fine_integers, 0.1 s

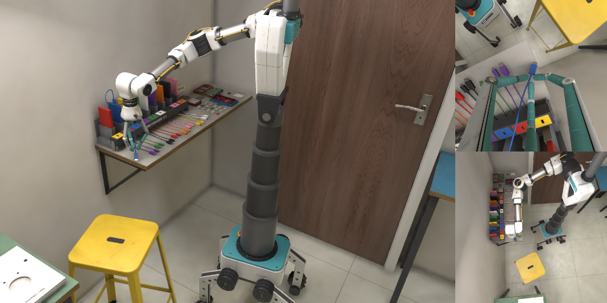R 554 108 869, 0 0 -100, 91 42 0, 11, tips 0 -12 200, 10 6 199, -10 6 200. Base. Camera -278 1327 1737, 27 -81 -52, -94 -34 4
55354,10773,86923,-16972,-26433,-13,1132,0,-1236,19969,1032,635,19926,-1008,591,19959,0,0,0

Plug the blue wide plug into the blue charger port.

55321,10520,88082,-20938,-23401,-20,1370,0,-1274,19976,1113,670,19945,-1110,664,19943,-3,-18,0
